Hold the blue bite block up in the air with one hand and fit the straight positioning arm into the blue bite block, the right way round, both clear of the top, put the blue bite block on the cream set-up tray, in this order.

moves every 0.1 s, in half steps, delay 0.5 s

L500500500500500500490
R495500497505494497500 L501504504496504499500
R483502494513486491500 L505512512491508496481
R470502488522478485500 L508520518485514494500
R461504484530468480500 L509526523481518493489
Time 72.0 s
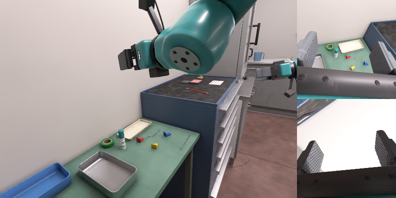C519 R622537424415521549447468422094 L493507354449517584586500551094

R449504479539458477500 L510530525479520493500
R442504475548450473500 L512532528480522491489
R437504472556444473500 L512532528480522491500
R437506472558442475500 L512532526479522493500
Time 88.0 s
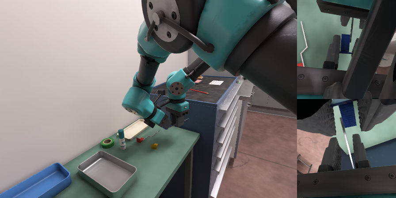C519 R527583403500600500444500583024 L515579397559571539555500416024

R517446506491500510500 L488500505500498500500
R522448501485500519500 L476500513
R527450498481500526500 L462498521500496500500
R527452498479500528500 L447498530500492500500
R527454498476500529500 L430498541500490500500
R528454496476500529500 L417498545500490500500
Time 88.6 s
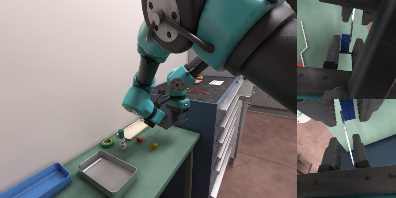C519 R528577404499600499444501583024 L514579398559571539555500416024

R527452498476502529500 L411498550500488500500
R525454498476500529500 L411498550502488500500
R523460499479500526500 L411500550502488500500
R519466498485500521500 L414502549500488500500
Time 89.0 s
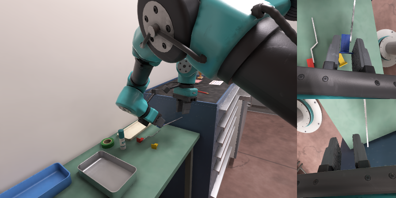C519 R533568404483598487443501582024 L507579402558571541558500418024

R513478499488500514500 L424510543500490500500
R508486500492500508500 L435518538501492502500
R504492499495500505500 L450528529502492500500
R504494499497500503500 L469542517
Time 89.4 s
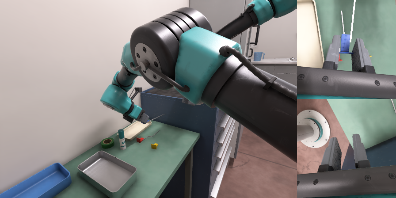C519 R539558403462588471443503582024 L488578412555571545564499423024

L486550507500498500500
L497540503
L500526502
hold
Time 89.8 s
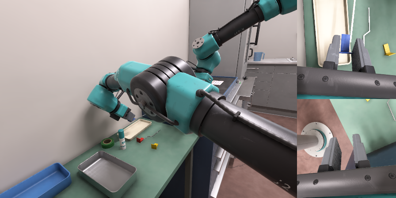C519 R543552403452580463443504582024 L470580422550571549570500428024

hold
hold
hold
L500510500
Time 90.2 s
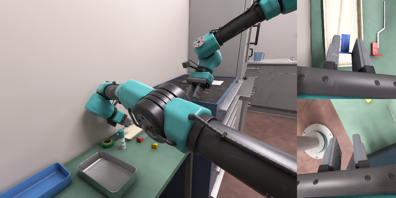C519 R543552403451579462443504582024 L467589424550571550571500429024

L502524499
L502538499
L500540500
L500534500
L500516500
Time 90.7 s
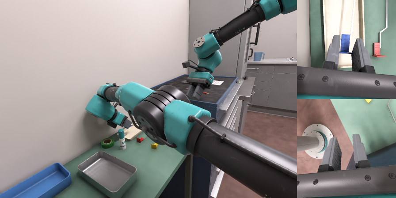C519 R543552403452579462443504582024 L467590424550571550571500429024

L500506500
hold
hold
L500502500
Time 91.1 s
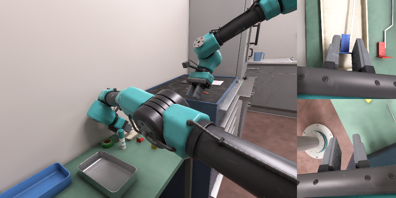C519 R543552403452579462443504582024 L467598423550571550571500429024

L500506500
L500508500
L502506500
L502506500
L500500500
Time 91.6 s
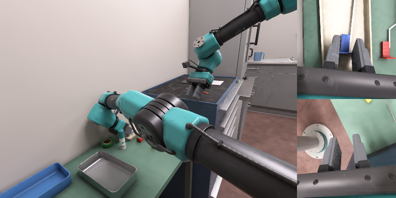C519 R543552403452579462443504582024 L467599423550571550571500429024

hold
hold
hold
hold
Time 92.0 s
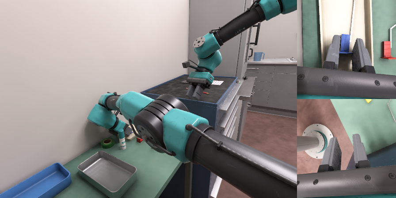C519 R543552403452579462443504582024 L467600423550571550571500429024

hold
L500500500500500500510
hold
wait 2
L500494500
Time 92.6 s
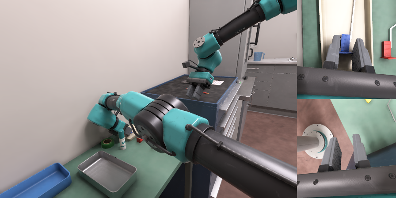C519 R543552403452579462443504582024 L467600423550571550571500429024

L500484500
L500466500
L500450500
L500430500
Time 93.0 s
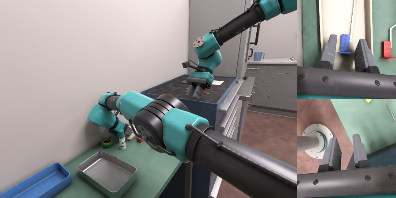C519 R543552403452579462443504582024 L467600423550571550571500429034

L500416498
L503408497
L505420495
L505438495
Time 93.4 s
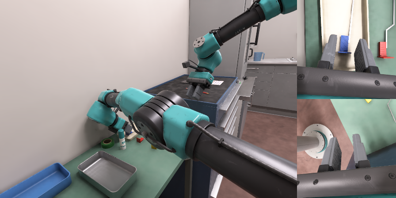C519 R543552403452579462443504582024 L467593423550571550571500429034

L503454495
L501474496
L500490498
hold
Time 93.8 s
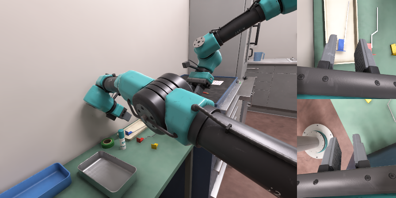C519 R543552403452579462443504582024 L468576423550571550571500429034

hold
hold
hold
hold
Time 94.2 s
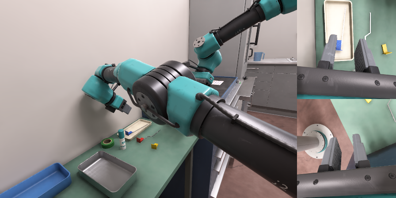C519 R543552403452579462443504582024 L468569422550571550571500429034

hold
hold
hold
hold
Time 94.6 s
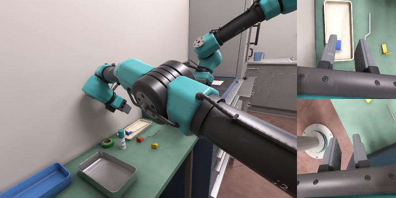C519 R543552403452579462443504582024 L468569422550571550571500429034

hold
hold
hold
hold
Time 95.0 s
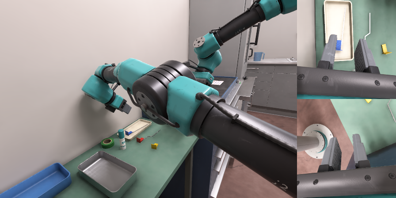C519 R543552403452579462443504582024 L468569422550571550571500429034

done
